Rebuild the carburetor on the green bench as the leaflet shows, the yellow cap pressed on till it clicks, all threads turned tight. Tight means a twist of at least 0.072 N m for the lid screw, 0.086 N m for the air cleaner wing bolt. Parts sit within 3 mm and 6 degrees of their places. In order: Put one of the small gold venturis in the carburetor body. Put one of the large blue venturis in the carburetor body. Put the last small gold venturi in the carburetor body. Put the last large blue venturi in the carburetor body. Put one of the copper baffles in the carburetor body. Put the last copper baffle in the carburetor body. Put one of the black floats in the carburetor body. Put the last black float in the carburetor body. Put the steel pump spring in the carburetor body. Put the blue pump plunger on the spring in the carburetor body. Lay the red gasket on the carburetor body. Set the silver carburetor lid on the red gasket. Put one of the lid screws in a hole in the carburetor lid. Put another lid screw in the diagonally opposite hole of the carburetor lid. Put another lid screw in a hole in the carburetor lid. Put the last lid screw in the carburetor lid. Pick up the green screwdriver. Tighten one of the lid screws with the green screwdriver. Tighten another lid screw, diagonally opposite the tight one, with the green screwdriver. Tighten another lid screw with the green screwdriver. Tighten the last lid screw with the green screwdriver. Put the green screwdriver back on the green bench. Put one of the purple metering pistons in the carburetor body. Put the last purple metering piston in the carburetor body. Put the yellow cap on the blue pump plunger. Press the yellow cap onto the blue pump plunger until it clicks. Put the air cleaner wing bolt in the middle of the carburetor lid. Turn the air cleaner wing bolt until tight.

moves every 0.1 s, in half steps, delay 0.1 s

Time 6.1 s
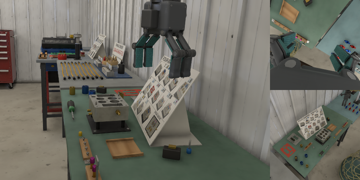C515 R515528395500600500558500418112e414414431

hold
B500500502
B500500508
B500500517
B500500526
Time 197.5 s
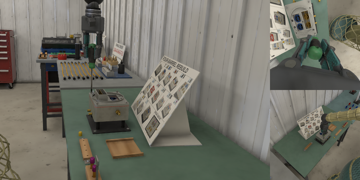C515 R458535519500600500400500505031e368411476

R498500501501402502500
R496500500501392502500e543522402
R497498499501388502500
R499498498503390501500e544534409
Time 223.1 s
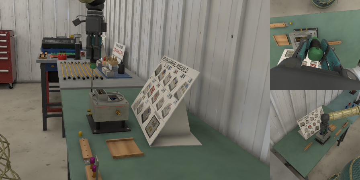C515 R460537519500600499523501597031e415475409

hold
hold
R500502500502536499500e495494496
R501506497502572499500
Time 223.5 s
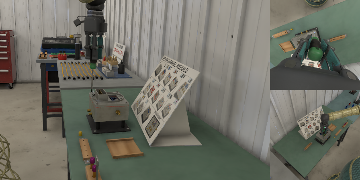C515 R460537519500600499533501594031e414473409

R500506496502586499500e485472498
R498506497502582499500
R499506498502552499500
hold
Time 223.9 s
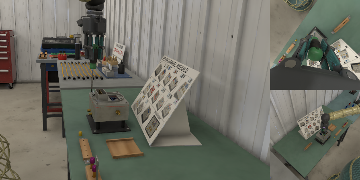C515 R460537518500600500581500559031e411466410

hold
R501506502
R501506502502506499500e502508496
R500506500502536499500e496494500
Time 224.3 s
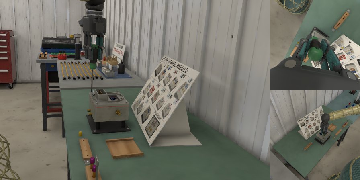C515 R460537518500600500583500556031e411466410

R499506498502568499500e486476504
R496506498501584497500e483466506
R494506499499580498500
R497506499500550500500
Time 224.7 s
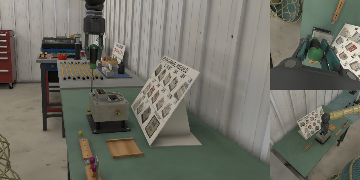C515 R459537517500600500600500509031e407459411

R500506500500518500500
hold
hold
R498506501500536500500e494490506
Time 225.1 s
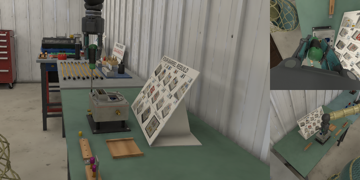C515 R459537517500600500600500494031e407458412

R498504501500572500500
R496504500499586498500e481460519
R496504500499582498500
R497504499500550500500
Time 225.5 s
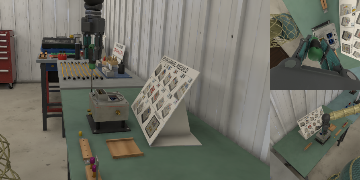C515 R458537517501600500584500446031e403450415

hold
R500504500498502501500
hold
R500504500498506501500
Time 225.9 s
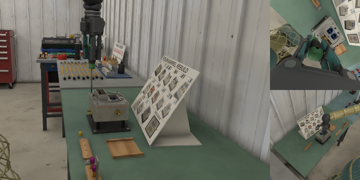C515 R458537517500600500575500434031e402449416

R500504500498536501500e493488511
R498504501498568501500
R497504502498584501500e477458531
R497504502497582499500
